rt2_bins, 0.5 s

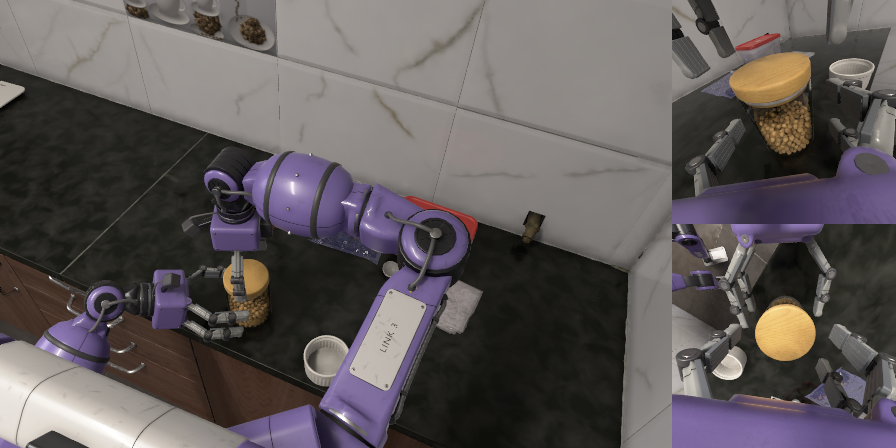R 539 -240 149, -1 0 -100, 94 -34 0, 114. L 539 -219 68, -9 -95 -29, -100 9 0, 116. Camera -83 -146 942, 63 -28 -73, -36 -93 5

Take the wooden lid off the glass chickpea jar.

0 128 127 116 128 128 128 28 126 110 120 128 128 127 33
